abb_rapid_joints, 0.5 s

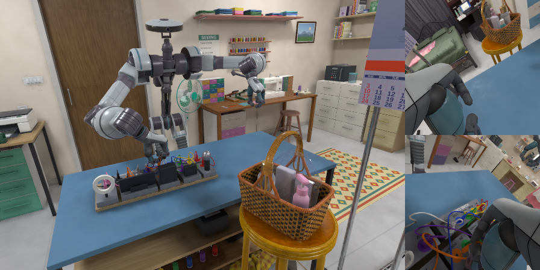R joints 66 39 -36 75 91 -100 -88, 730 -298 113, 6 3 -100, -35 94 1, 0, tips 24 49 134, 27 69 136, 9 54 85. L joints 102 73 -85 124 59 -68 58, 635 307 259, 0 -3 -100, -100 -1 0, 9, tips 24 -38 133, 26 -79 135, 9 -55 92. Torso joints 518. Base. Camera 1636 -511 576, -84 40 -35, 45 89 -4
T_ROB_R: MoveAbsJ [66.3,39.3,-35.6,74.6,91.2,-99.7,-87.8], vmax, fine, tool0;
T_ROB_R: g_MoveTo 0.0;
T_ROB_R: Set_thumb [24.3,49.1,133.5];
T_ROB_R: Set_index [27.2,69.3,135.8];
T_ROB_R: Set_middle [8.8,54.2,84.7];
T_ROB_L: MoveAbsJ [101.9,72.8,-84.9,124.4,59.1,-67.7,58.4], vmax, fine, tool0;
T_ROB_L: g_MoveTo 8.8;
T_ROB_L: Set_thumb [24.2,-37.6,133.4];
T_ROB_L: Set_index [26.0,-78.9,135.5];
T_ROB_L: Set_middle [8.9,-54.8,92.2];
Set_torso [518.3];
Set_base [0.0,0.0,0.0];

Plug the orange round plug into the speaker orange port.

T_ROB_R: MoveAbsJ [65.8,38.9,-35.9,73.6,90.3,-98.8,-88.9], vmax, fine, tool0;
T_ROB_R: Set_thumb [24.9,52.5,132.0];
T_ROB_R: Set_index [28.0,65.3,133.9];
T_ROB_R: Set_middle [8.7,54.2,84.6];
T_ROB_L: MoveAbsJ [101.9,74.0,-84.6,123.8,59.0,-67.6,55.1], vmax, fine, tool0;
T_ROB_L: g_MoveTo 9.2;
T_ROB_L: Set_thumb [24.3,-36.8,133.4];
T_ROB_L: Set_index [26.7,-79.0,135.5];
T_ROB_L: Set_middle [8.9,-54.7,91.9];
Set_base [0.1,0.1,0.0];
